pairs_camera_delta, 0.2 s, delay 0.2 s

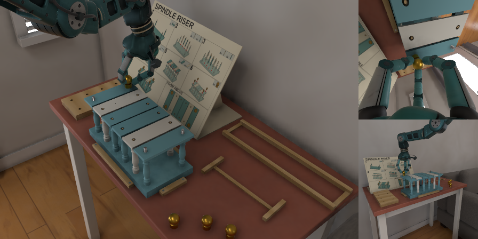R -147 -120 1114, -39 72 57, -92 -31 -24, 23, tips 0 -20 152, 17 10 152, -17 10 152. Base. Camera 763, 1 -78 -62

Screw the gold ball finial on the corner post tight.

position x=-1 y=+1 z=-1 rotation rx=-1.0 ry=+39.6 rz=+31.6 grip=-15 thumb thumb_x=+0 thumb_y=+10 thumb_z=-4 index index_x=-12 index_y=-8 index_z=-6 middle middle_x=+12 middle_y=-7 middle_z=-6 | base forward=+0 left=+0 turn_left=+0.0
